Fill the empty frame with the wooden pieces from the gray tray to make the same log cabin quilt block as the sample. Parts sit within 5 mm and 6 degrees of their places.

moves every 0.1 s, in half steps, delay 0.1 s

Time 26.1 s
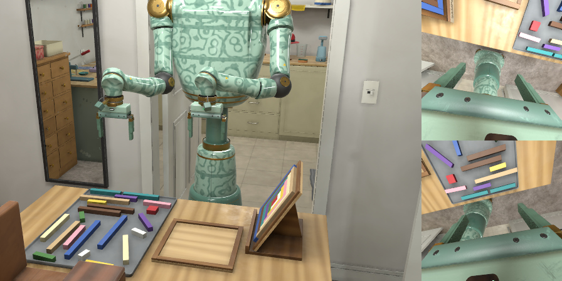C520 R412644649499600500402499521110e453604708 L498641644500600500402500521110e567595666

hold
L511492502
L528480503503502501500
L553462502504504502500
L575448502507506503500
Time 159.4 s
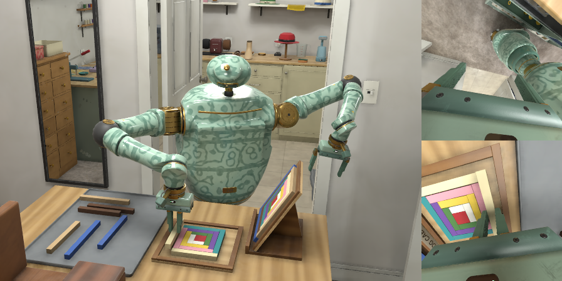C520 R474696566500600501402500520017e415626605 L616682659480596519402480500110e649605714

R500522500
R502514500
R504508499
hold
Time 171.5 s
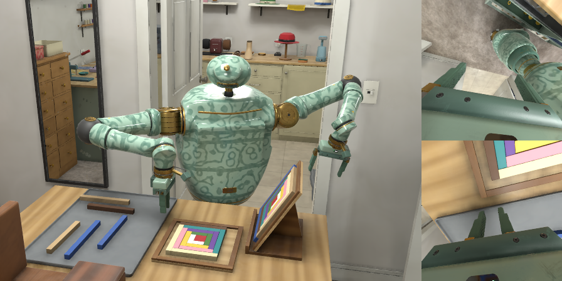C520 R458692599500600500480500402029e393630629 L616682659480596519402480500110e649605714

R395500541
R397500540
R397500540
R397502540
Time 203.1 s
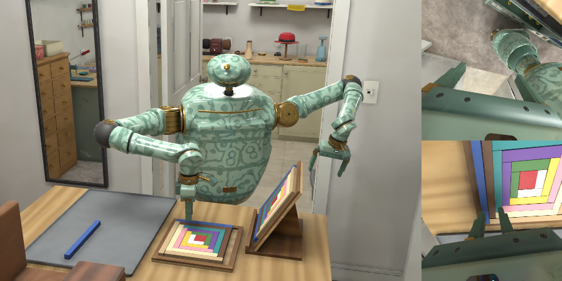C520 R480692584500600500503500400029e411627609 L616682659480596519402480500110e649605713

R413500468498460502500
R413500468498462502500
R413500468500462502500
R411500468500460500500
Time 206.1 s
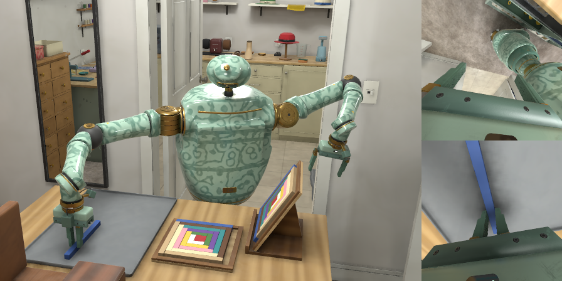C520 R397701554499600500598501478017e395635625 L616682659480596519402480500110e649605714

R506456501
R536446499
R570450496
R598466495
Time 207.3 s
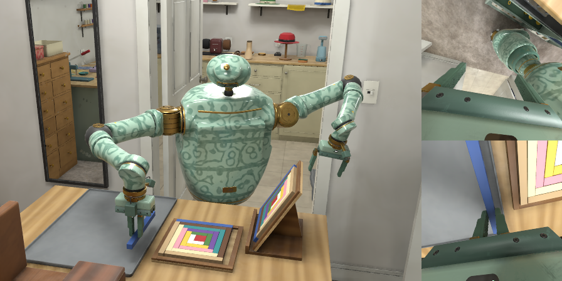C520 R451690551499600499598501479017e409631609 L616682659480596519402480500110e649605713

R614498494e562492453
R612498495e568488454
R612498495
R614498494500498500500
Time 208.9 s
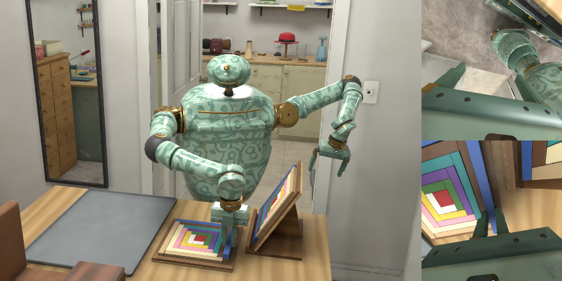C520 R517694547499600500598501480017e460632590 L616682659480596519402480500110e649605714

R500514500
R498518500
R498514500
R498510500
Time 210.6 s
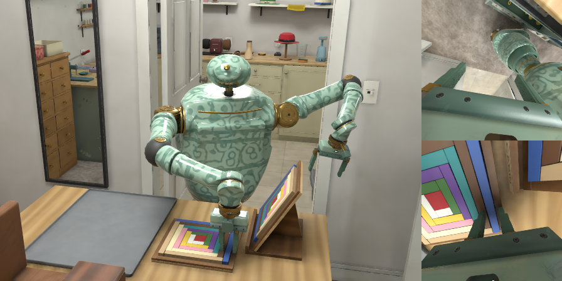C520 R517699547500600500598500481030e460635590 L616682659480596519402480500110e649605714

R498478500
R496454503
R483428510
R467414521
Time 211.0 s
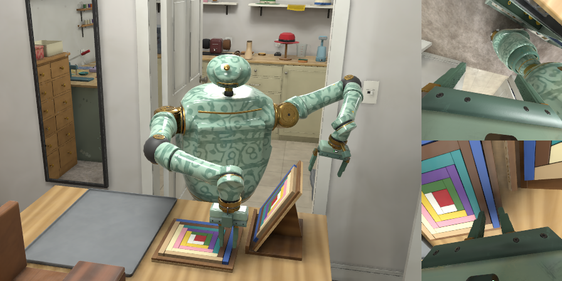C520 R515691547500600500598500481030e457631590 L616682659480596519402480500110e649605714

R444422534e427446512
R425438545
R414458552
R409468555
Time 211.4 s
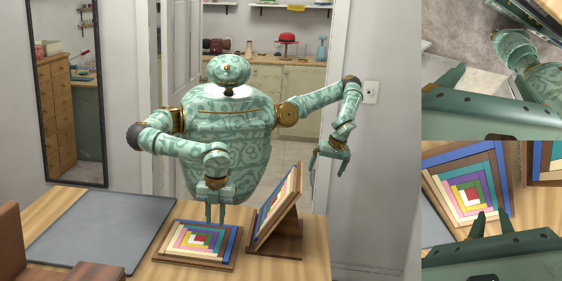C520 R501677556500600499598499481030e440622594 L616682659480596519402480500110e649605714

R409474555
R412476552
R431482542
R453486529
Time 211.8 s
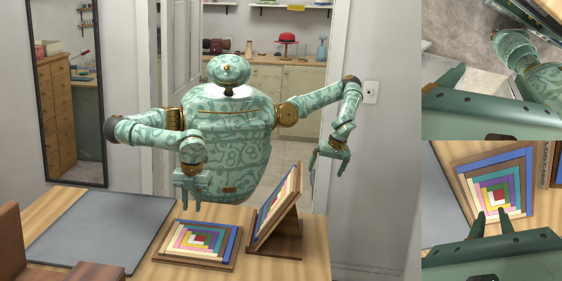C520 R486673565501600499598499481030e425620600 L616682659480596519402480500110e649605714

R476494515
hold
hold
hold
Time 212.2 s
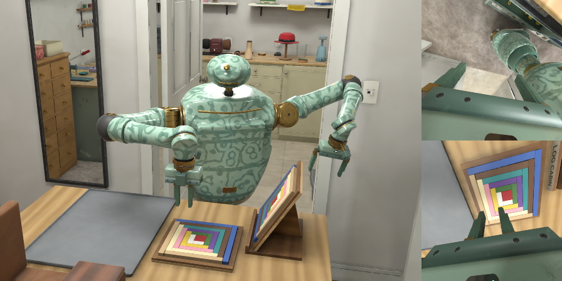C520 R481672568500600500598500481030e419619604 L616682659480596519402480500110e649605714

hold
hold
hold
hold
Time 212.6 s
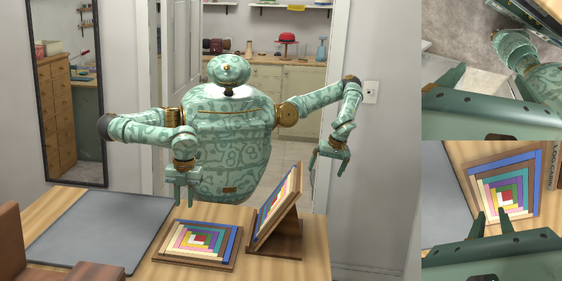C520 R481672568500600500598500481030e419619604 L616682659480596519402480500110e649605713

hold
hold
hold
hold
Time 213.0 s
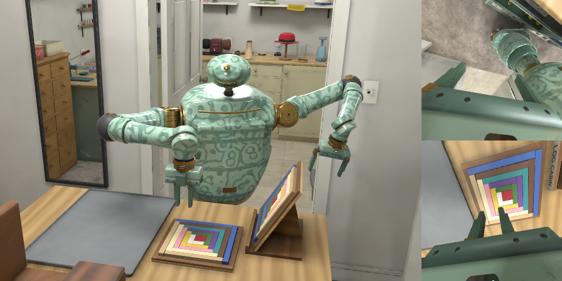C520 R481672567500600500598500481030e419619604 L616682659480596519402480500110e649605713

done
